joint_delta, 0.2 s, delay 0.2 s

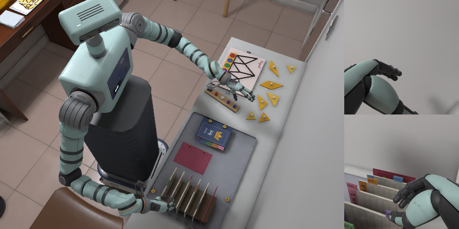R joints -8 32 15 108 84 -67 32, 405 -349 163, 18 62 -76, 98 -20 7, 15, tips 12 26 104, 20 53 105, 5 53 105. L joints 25 40 -29 97 11 -29 51, 593 198 227, 63 -20 -75, -72 22 -66, 81, tips 13 10 103, 18 -89 104, 3 -90 105. Torso joints 351. Base. Camera 547 -639 1438, -18 46 -87, 94 33 -2

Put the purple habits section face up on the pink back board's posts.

R504463472486455527479499t500500500i500500500m500499500 B500500500
